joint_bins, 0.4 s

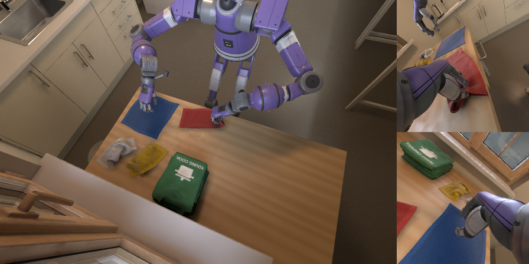R joints 62 59 -39 120 43 -78 45, 503 -243 943, 0 0 -100, 100 3 0, 31, tips 15 24 125, 21 70 126, 4 70 126, -13 69 122. L joints 74 53 -74 117 71 -49 -17, 398 80 838, 1 0 -100, -27 96 -1, 1, tips 15 -37 125, 25 -53 125, 4 -52 125, -13 -48 121. Torso joints 441. Base. Camera 921 266 1816, -37 -24 -90, -39 92 -8

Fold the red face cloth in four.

128 128 128 128 128 128 128 81 128 128 128 128 128 128 128 128 128 128 128 128 137 126 132 134 131 114 137 0 129 123 124 128 131 126 128 130 127 128 129 128 128 128 128 128
